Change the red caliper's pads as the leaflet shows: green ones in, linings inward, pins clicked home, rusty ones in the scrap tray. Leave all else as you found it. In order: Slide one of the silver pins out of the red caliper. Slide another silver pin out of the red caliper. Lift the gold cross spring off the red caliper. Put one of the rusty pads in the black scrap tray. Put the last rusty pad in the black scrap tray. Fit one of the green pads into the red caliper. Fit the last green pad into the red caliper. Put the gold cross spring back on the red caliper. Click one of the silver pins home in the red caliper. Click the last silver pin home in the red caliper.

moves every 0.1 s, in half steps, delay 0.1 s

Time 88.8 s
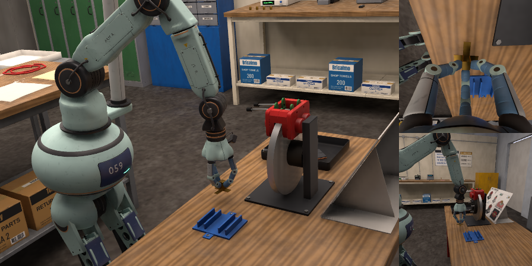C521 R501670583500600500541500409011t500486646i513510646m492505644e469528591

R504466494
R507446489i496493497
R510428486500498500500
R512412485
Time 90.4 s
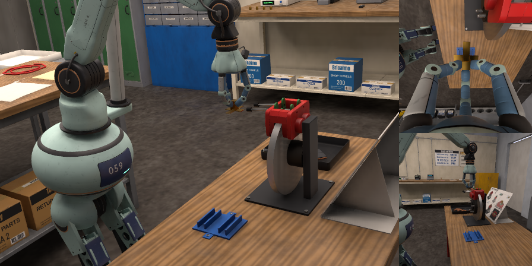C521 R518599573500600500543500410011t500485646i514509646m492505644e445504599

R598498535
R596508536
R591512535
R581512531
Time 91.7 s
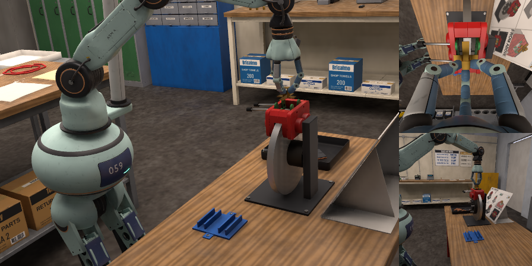C521 R553600586500600500543500410011t500485646i514508646m492505644e469524601

R501510496
R501510496
R501510497
R501510497
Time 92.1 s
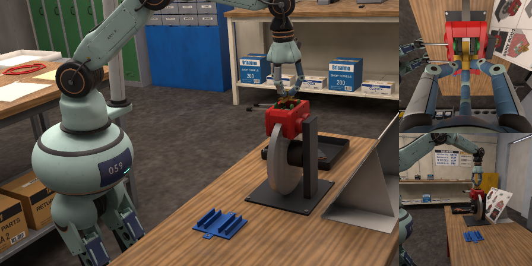C521 R554603585500600500543500410011t500485646i514508646m492505644e470525601

R501510497
R502510499
R500510500
R500510500
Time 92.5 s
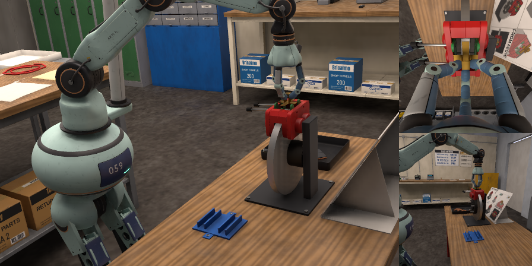C521 R554605585500600500543500410011t500485646i514508646m492505644e470526601

R500510500
R500510500
R500512500
R500512500
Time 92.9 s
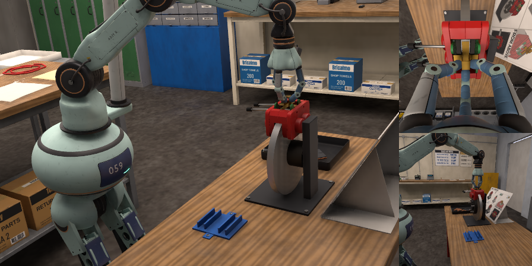C521 R554607585500600500543500410011t500485646i514508646m492505644e471526601

R500510500
R500510500
R500510500
R500506500
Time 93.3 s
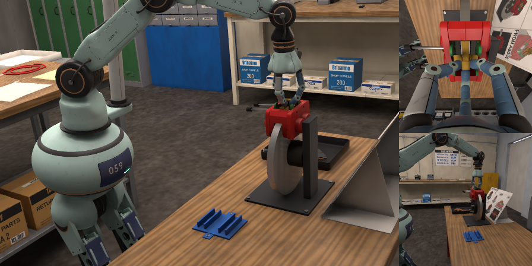C521 R554609585500600500543500410011t500485646i514508646m492505644e471527601

R500502500t500502499i497497499
Rt500501500i499500500
Rt500498500i502501500m498501500
R500500500t500496500i504502500m496502501
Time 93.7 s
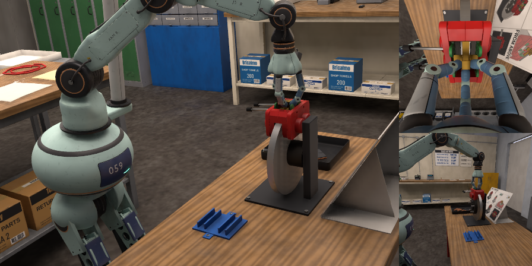C521 R554610585500600500543500410012t500484647i515509647m492505644e471527601

Rm496502500
Ri502501500
Rt500498500i500499500m496502501
Ri500499500m495503502
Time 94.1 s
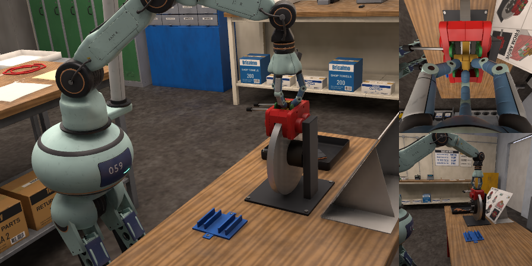C521 R554610585500600500543500410021t500481647i518511647m488507644e471527601

hold
Rm497502502
Rm498501501
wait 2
R500484500
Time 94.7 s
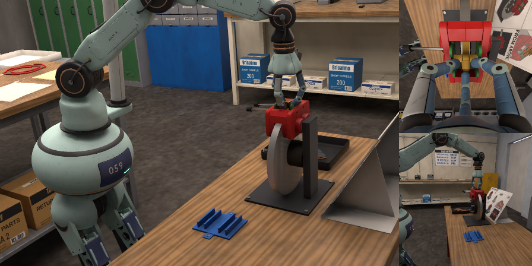C521 R554610585500600500543500410025t500480647i518510647m483510646e471527601

R498466501501502497500
R489460504505504490500
R479464507508506480500
R474478511510508473500
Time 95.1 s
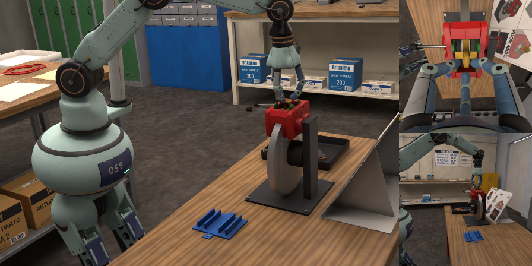C521 R553603586506600502541500409025t500480647i518510647m483510646e465519601

R471494513512512468500
R471504515509514467500
R471504515506516468500
R469504515503516467500
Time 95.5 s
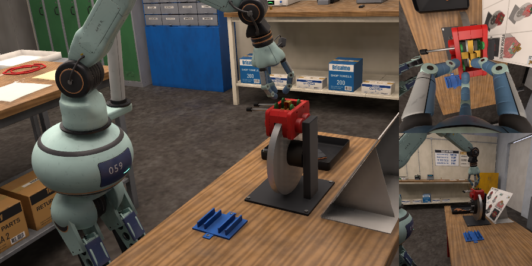C521 R548602588527596507534498406025t500480647i518510647m483510646e453509602

R469504515501518468500
R469506515499520468500
R469506515496520470500
R469506515491518469500
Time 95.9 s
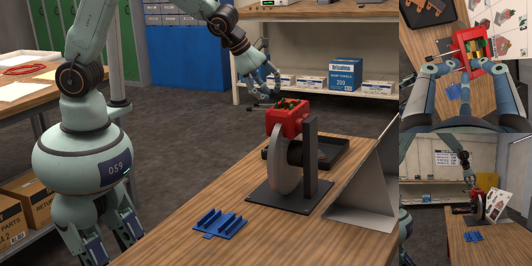C521 R541603592553585502517491402025t500480647i518510647m483510646e438500606

R469506520489518470500
R468506518488520472500
R469508520484518472500
R469508520478516474500
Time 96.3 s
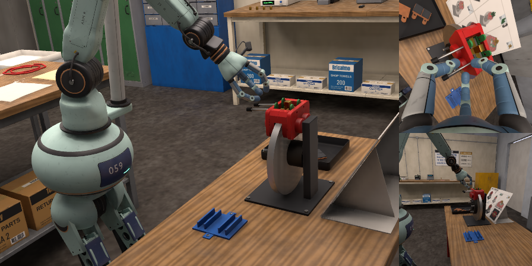C521 R535604595569571486500481402025t500480647i518510647m483510646e432497610

R467508520475516477500
R468508518474516480500
R470508517470514481500
R474510518468512482500
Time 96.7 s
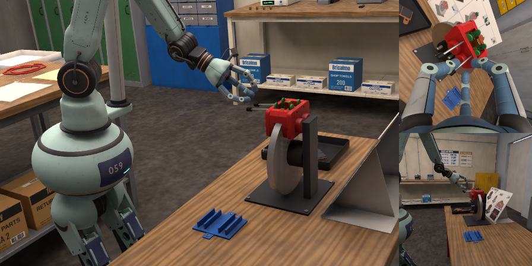C521 R528606599577553466484464408025t500480647i518510647m483510646e436498615

R478514516470510481500
R483522510471506478500
R489530506473504473500
R496534506477502470500
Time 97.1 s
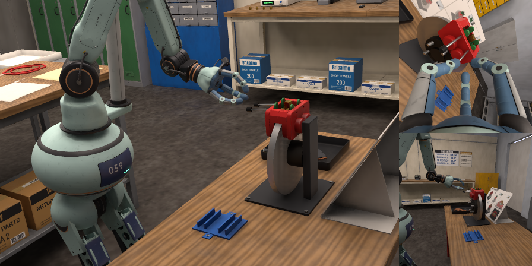C521 R523609601581532451472448419025t500480647i518510647m483510646e453507622

R498536505478500468500
R498536505480500467500
R498534505481500471500
R497528503484498478500
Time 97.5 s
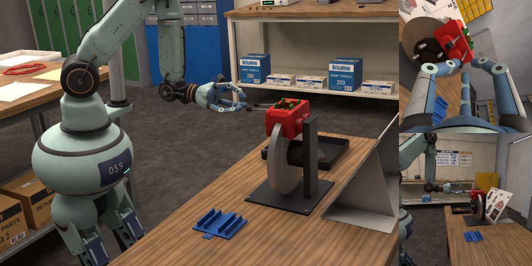C521 R522615602585505448459444428025t500480647i518510647m483510646e474528629

R498520501490498484500
R500510500495500491500
R500504500
hold
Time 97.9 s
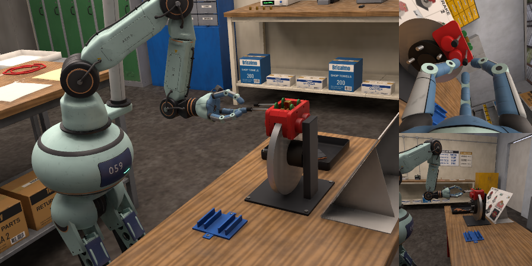C521 R522618603585493448454444431025t500480647i518510647m483510646e479537630

hold
R507500495
R512500492
R514500491
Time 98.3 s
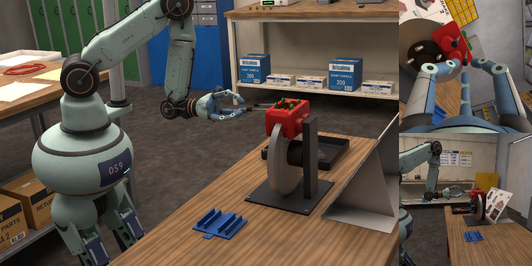C521 R523618602585493448454444432025t500480647i518510647m483510646e479537629

R514500491
R513500493
R511500494
hold
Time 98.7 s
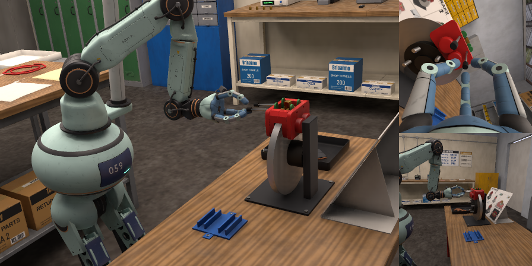C521 R525618600585493448454444432025t500480647i518510647m483510646e479537627

R501500497
Rt500505500i495498500m504498500
hold
Rt500505500i495497500m504498500
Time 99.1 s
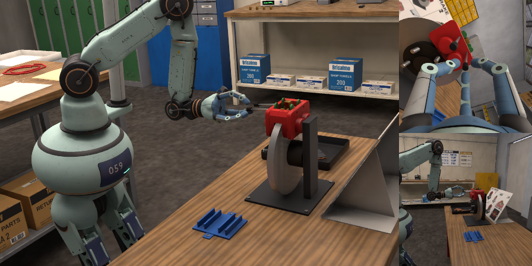C521 R526618600585493448454444432021t500482647i516509647m484509647e480536627

Rt500505500i495497500m504498500
Rt500505500i495497500m504498500
Rt500505500i495497500m504498500
Rt500500499m500499500
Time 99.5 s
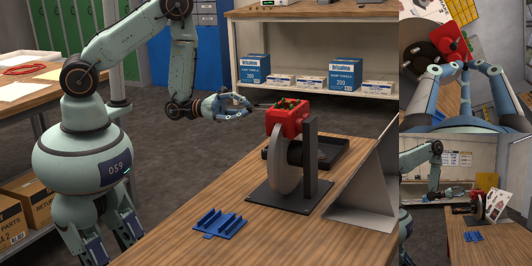C521 R526618600585493448454444431011t500487647i511506647m488507647e480536627

Rt500507496i491495494m509494494
Rt500513493i483490488m517490489
Rt500516492i481489486m520489487
hold
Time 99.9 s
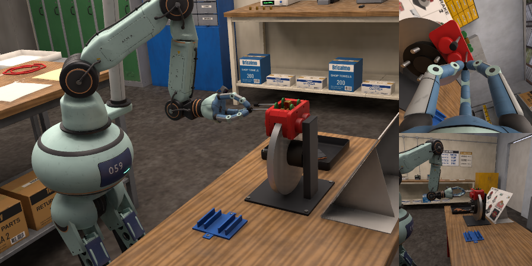C521 R526618600585493448454444432008t500488646i509505647m488506646e479536627

Ri481489487m520489487
Rt500514492
Rt500515492i480489486m520488486
hold
Rt500516491i479488485m521487485
R499496503m522487485
R499490503i479487484
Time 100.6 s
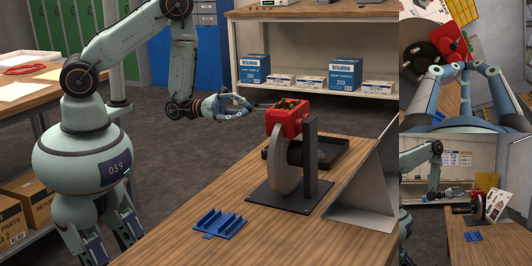C521 R526618600585493448454444431007t500489646i509505646m489507646e479536627

R500488500
R502490499
R504492499
R507496495
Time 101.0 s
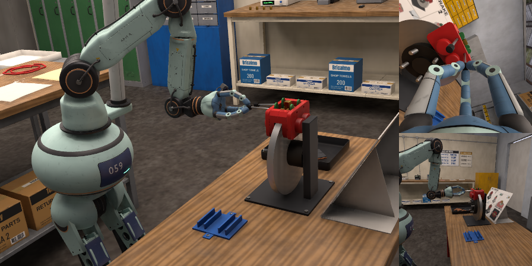C521 R526616600585493448454444431007t500489646i509505646m489507646e478534627

R508498493
R509498495
R511498494
R510500492
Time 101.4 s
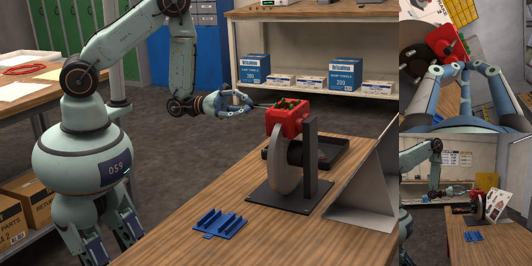C521 R528615599585493448454444431007t500489646i509505646m489507646e478533625

R508500493
R509500495
R511500494
R510500492
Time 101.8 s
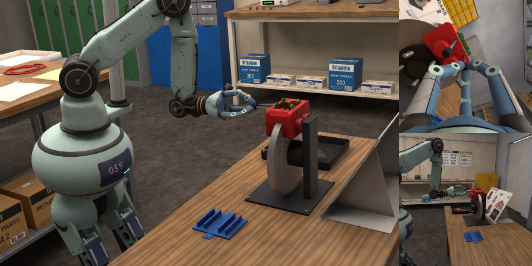C521 R530615597585493448454444431007t500489646i509505646m489507646e478534623

R508500493
R510500492i478488484
R514500491
R512500492
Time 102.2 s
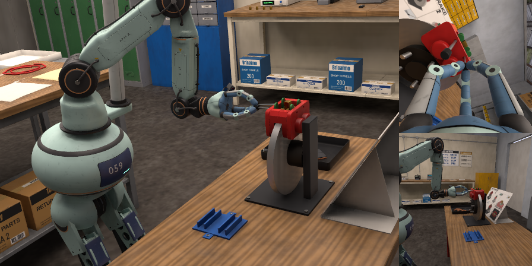C521 R532615596585493448454444431007t500489646i509505646m489507646e478534622

R512500492
R516500490
R517500490
R519500487
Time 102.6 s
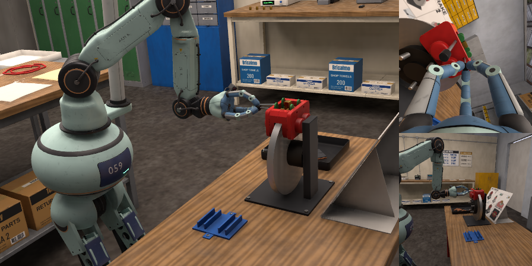C521 R533615595585493448454444432007t500489646i509505646m489507646e478534621

R517498488
R517498488
R517500488
R519500487
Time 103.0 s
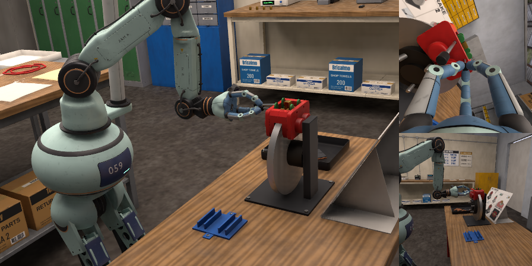C521 R535615594585493448454444431007t500489646i509505646m489507646e478534620

R519500489
R517500490
R517500488
R517498488
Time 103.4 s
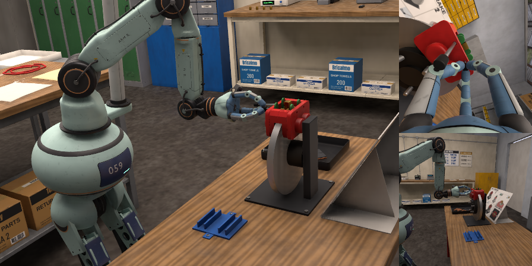C521 R537616592585493448454443432007t500489646i509505646m489507646e478534618

R517498488
R517500488
R517500488
R517500488
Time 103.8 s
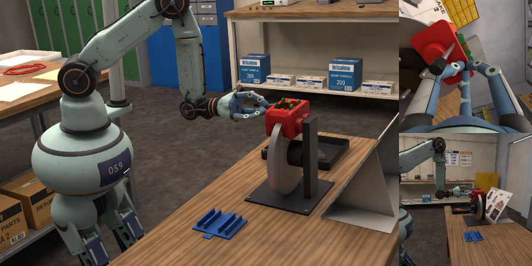C521 R539615591585493448454444431007t500489646i509505646m489507646e478534617

R517498490i477489484m521486486
R517498490
hold
hold
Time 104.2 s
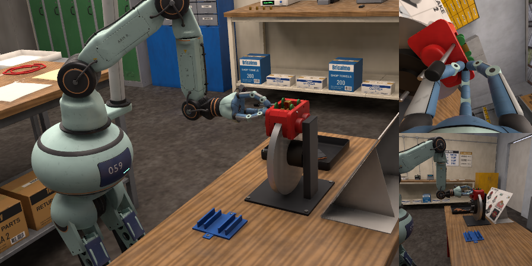C521 R541615590585493448454443431006t500489646i509505646m489506646e478534616

R507500495t500508496i488494493m511493494
R500500500t500501500i499500500m501500500
R500500500t500498500i502501500m498501500
R500498500t500496500i503502500m497502500
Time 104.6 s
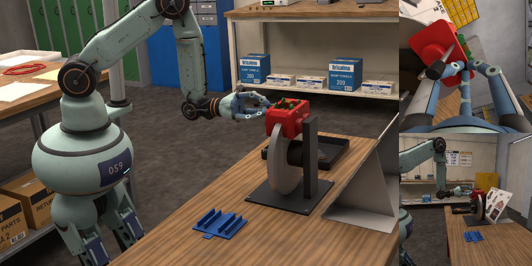C521 R540616590585493448454444431010t500488646i510506647m488508646e479534617

R489498506t500492500i507504500m494503500
R474500518t500492500i508504500m493504500
R461500529t500495500i505503500m496502500
R455500533m499500500
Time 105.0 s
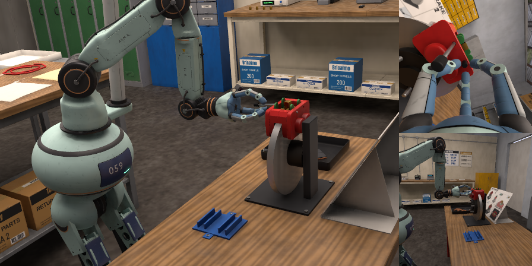C521 R536615593585493448454444431024t500480646i517509647m482511646e478534618

R451500535
R451500535502502499500
R463502539504502501500
R479506543504504501500
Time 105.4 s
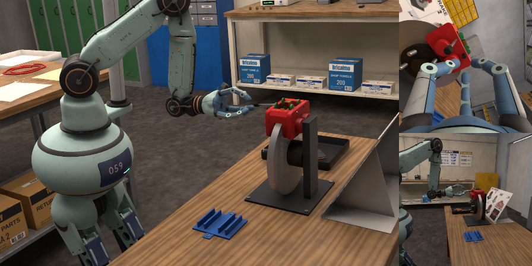C521 R525616602585494448454445431025t500479646i517510647m482510646e477533629

R503508545509506501500
R522510545511506502500
R523508534511504502500
R514504522508502504500
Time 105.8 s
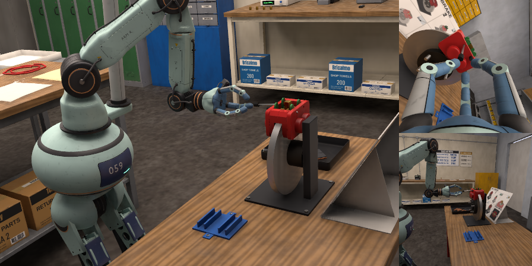C521 R528618611583499444452449429025t500479646i517510647m482510646e475532638

R506502511
R503500503502500499500
hold
R500500500
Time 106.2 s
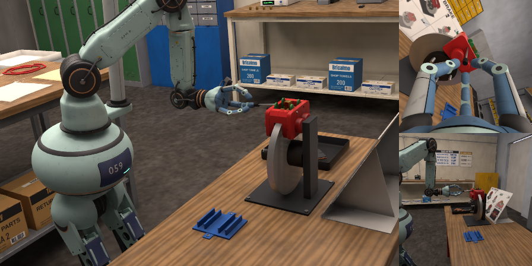C521 R529618612583500444452450428025t500479646i517510647m482510646e474532638

hold
R505500496
R512500492
R514500491
R514500491
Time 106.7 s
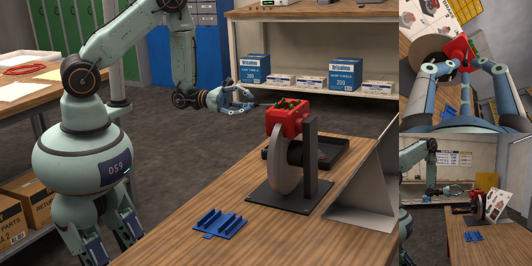C521 R530618611583500444452450428025t500479646i517510647m482510646e474532637

R512500492
R511500494
hold
hold
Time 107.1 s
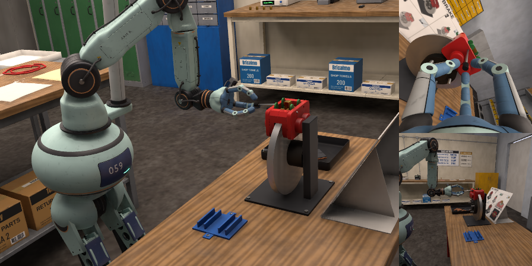C521 R533618610583500444452450428025t500479646i517510647m482510646e475532635

Rt500504500i496497500m504498500
hold
Rt500504500i495497500
Rt500504500i495497499m504498500
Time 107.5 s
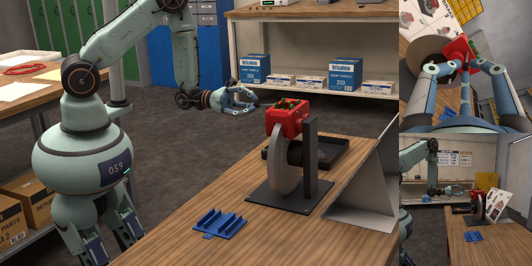C521 R533618610583500444452450428017t500483646i514508647m486508646e475532635

Rt500504501i495497500
Rt500504500i495498500m504498500
Rt500505500i496498500m504498500
Rt500504498i495497497m505497498
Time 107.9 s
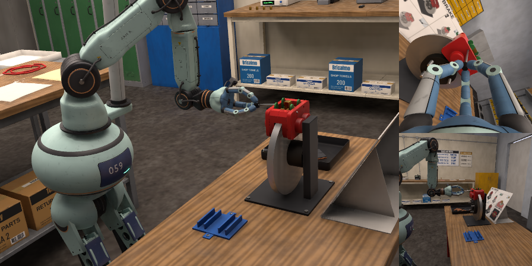C521 R533618610583500444452450428010t500487647i510506647m488507647e475532635

Rt500510495i487492492m513492492
Rt500516490i480488485m521488485
Rt500517490i478487484m522487484
Ri479488484
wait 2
R500498500i479489485
R500494500
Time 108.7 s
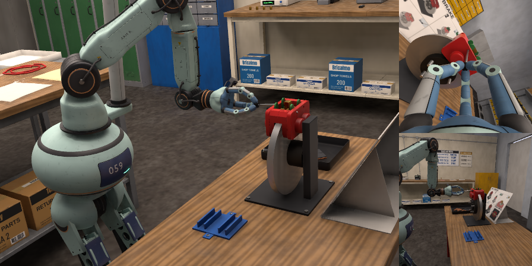C521 R533618610583500444452450428007t500488646i509505646m489506646e475532635

R500490500
R500490500
R502490499
R506492498
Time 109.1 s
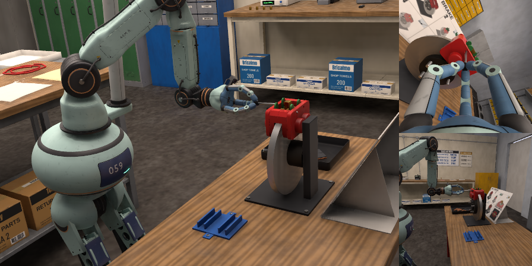C521 R533616610583501444452450428007t500489646i508505646m489506646e474530635

R507496495
R508500493
R509500495
R509500495
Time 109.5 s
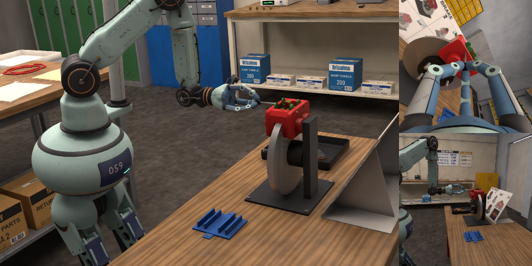C521 R535615609583501444452450428007t500489646i509505646m489506646e474529634

R509498495
R508500493
R508500493
R509500495
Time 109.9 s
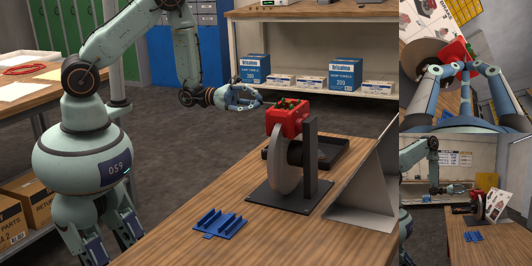C521 R536615607583501444452450428007t500489646i509505646m489506646e474530632

R509500495
R511500494
R510498492
R512498492
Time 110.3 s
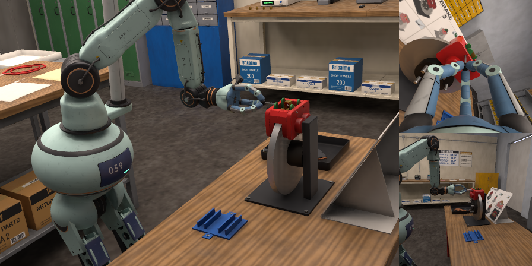C521 R538615606583501444452450428007t500489646i509505646m489506646e474530631

R512500492
R512500492
R514500491
R515500488
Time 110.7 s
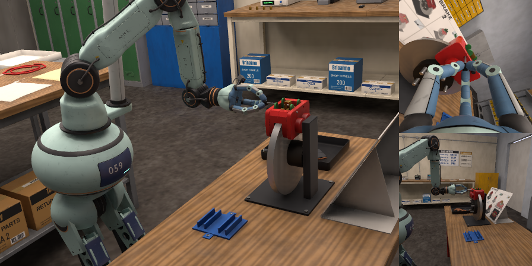C521 R539615605583501444452450428007t500489646i508505646m489506646e475530630

R517500488
R519500487
R517500490
R517500488
